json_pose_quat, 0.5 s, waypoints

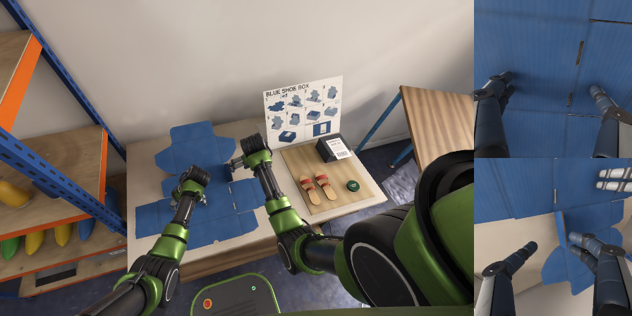R 575 -172 115, 26 40 -88, -7 91 40, 49, tips 0 -33 146, 12 33 147, -12 33 147. L 507 80 17, 2 -1 -100, 2 100 -1, 120, tips 0 69 145, 12 -68 147, -12 -68 146. Base. Head -16 56. Camera 96 -20 928, 54 -15 -83, -28 -96 0
{"right": {"position": [0.575, -0.172, 0.115], "rotation": [0.135, -0.008, 0.969, 0.207], "gripper": 0.049, "thumb": [0.000, -0.033, 0.146], "index": [0.012, 0.033, 0.147], "middle": [-0.012, 0.033, 0.147]}, "left": {"position": [0.507, 0.080, 0.017], "rotation": [0.012, 0.012, 1.000, -0.006], "gripper": 0.120, "thumb": [0.000, 0.069, 0.145], "index": [0.012, -0.068, 0.147], "middle": [-0.012, -0.068, 0.146]}, "base": [0.000, 0.000, 0.000], "head": [-0.281, 0.977]}

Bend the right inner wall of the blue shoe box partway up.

{"right": {"position": [0.509, -0.295, 0.083], "rotation": [0.021, 0.031, 0.922, 0.386], "gripper": 0.053, "thumb": [0.000, -0.035, 0.145], "index": [0.012, 0.035, 0.147], "middle": [-0.012, 0.035, 0.147]}, "left": {"position": [0.508, 0.081, 0.005], "rotation": [-0.037, 0.006, 0.999, 0.002], "gripper": 0.105, "thumb": [0.000, 0.059, 0.148], "index": [0.012, -0.044, 0.150]}, "base": [0.000, 0.000, 0.001], "head": [-0.279, 0.978]}
